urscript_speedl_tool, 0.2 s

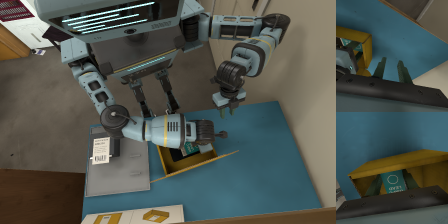R 79 770 151, 1 100 0, 32 0 -95, 55. L 193 659 254, 12 94 -32, 94 -1 33, 32. Base. Camera 798, -8 92 38, 100 9 0

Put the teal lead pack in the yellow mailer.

speedl(in_tool([0.001, -0.001, -0.004, 0.00, -0.02, -0.01]), a=5) # right
rq_move(105) # right
speedl(in_tool([0.000, 0.000, 0.000, 0.00, 0.00, 0.00]), a=5) # left
rq_move(181) # left
set_base([0.000, 0.000, 0.00])
